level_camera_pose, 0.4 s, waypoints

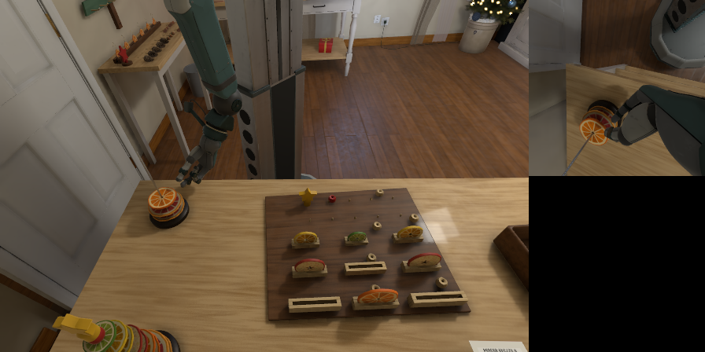R -251 491 481, -60 21 -77, 3 97 25, 5, tips 15 32 125, 16 61 126, 6 43 74. Base. Camera 564, -5 71 70, 100 7 0
R437623370440521423503597525005t500500500i500500500m500500500 B500500500

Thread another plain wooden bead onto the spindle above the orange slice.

R456621372469526409468588536016t500493500i500507500
